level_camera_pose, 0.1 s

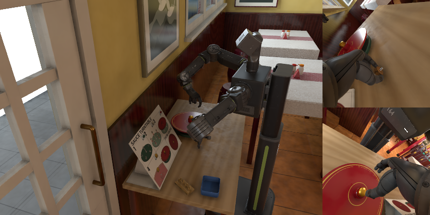R 205 807 1534, 0 100 0, 74 0 -67, 60, tips 12 3 104, 20 76 105, 5 75 105, -8 33 55, -18 33 50. L 211 977 1297, 0 100 0, -28 0 -96, 12, tips 13 -22 104, 13 -56 105, 5 -37 55, -8 -34 50, -18 -34 45. Base. Camera 994, -1 47 88, 100 3 0
R551702633500600500574500433060t500500500i500500500m500500500r500500500l500500500 L553744574500600500472500404012t500500500i500500500m500500500r500500500l500500500 B500500500

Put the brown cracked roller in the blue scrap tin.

Rl500500499 L553744575500600500472500404000t500493498i500508498r500500499l500500499
